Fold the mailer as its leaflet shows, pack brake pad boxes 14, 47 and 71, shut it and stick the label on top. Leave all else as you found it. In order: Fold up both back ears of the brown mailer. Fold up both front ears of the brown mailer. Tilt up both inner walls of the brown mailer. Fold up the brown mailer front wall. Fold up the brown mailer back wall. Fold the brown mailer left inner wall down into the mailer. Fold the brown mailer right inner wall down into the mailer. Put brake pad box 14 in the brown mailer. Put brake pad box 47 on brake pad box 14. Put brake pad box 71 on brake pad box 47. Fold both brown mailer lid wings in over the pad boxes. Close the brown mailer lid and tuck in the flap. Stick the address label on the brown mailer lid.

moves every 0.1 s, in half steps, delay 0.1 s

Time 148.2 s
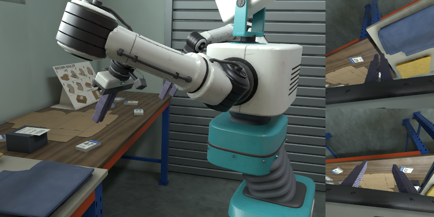C514 R504559558459587526448500415066e594486580 L448559468457586527447500415000e465492377

R499500502500500503460
R500500500500500500464
hold
hold
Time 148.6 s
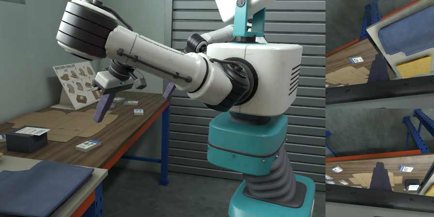C514 R503559558458587527447500415000e593487581 L448559468457586526447500415000e465492377

B502500496
B507500489
B512500481
B516500474
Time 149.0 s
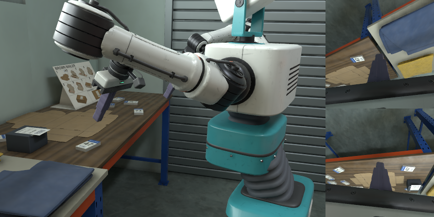C514 R504559560458586528445500416000e594487581 L447559472458586528445500416000e463492379

R500500503 L500500503 B520499467
R502500501 B524499460
B529499453
L499502502 B532498447
